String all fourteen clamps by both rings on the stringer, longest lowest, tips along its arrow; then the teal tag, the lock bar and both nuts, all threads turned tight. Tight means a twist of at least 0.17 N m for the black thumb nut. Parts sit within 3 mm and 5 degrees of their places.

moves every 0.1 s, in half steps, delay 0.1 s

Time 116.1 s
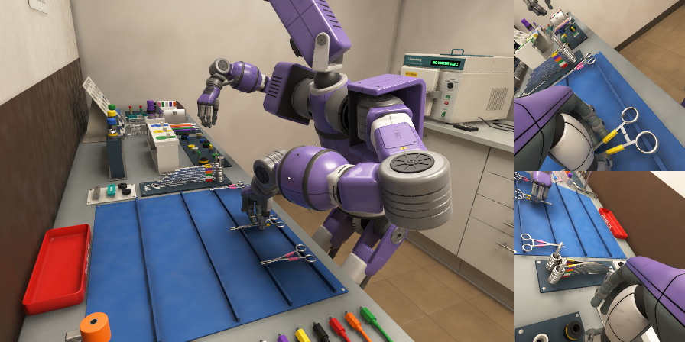C522 R458574556500600500462500408028t515525625i524568625m506568625r490540566e530548600 L504611434500600500539500408016t515471624i524438625m507442626r490460566e560549357

Lt501490498i499506499m500502498r500500497
hold
Lm499503498r500500497
Lr500500497
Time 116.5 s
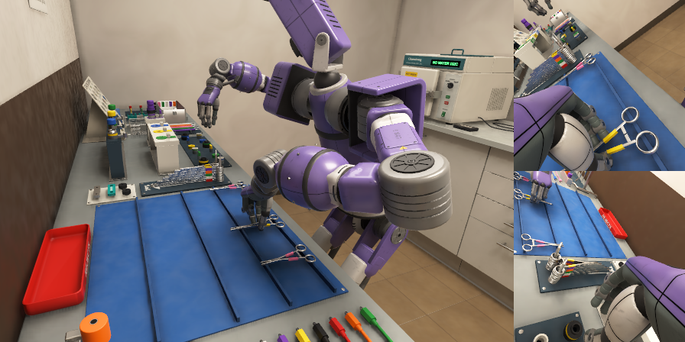C522 R458574556500600500462500408028t515525625i524568625m506568625r490540566e530548600 L504611434500600500539500408014t515469624i524439626m507441625r490460564e560549357

L499490503t501491498m500504499
L495464506r500500497
L487444519
L470444545i499506498r500499497
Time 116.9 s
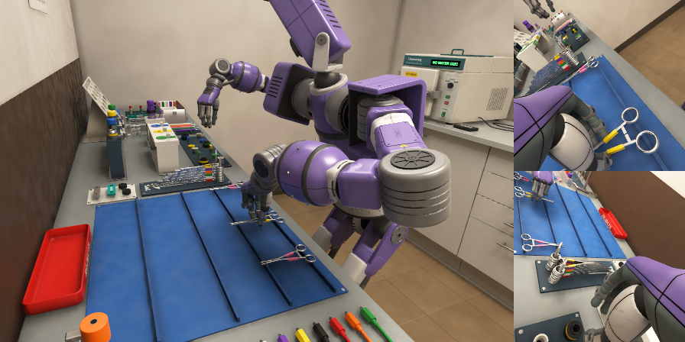C522 R458574556500600500462500408028t515525625i524568625m506568625r490540566e530548600 L504606435500600500539500408014t515469624i524439626m507442625r490460560e559548357

L455454569
L447462584
L445468585500498500500m499504498r500499498e392486545
L446470586e395484554
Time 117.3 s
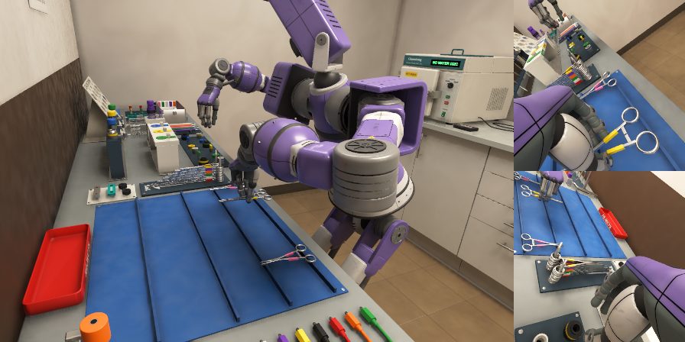C522 R457574556500600500462500408028t515525625i524568625m506568625r490540566e530548600 L495597450500600500539500408014t515469624i524439625m507442625r490459558e542546361

L446470586e404484560
L446470586503500501500e414486565
L446470586e420484572
L446470586e427484574
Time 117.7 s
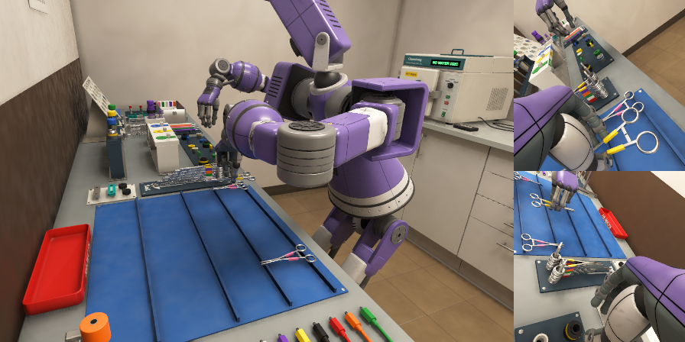C522 R458574556500600500462500408028t515525625i524568625m506568625r490540566e530548600 L483591468500600500539500408013t515469624i524439625m506442625r490458556e521542374

L446470586e432482578
L446470586e439484584
L445472585501498502500e447486584
L442478588e452488588
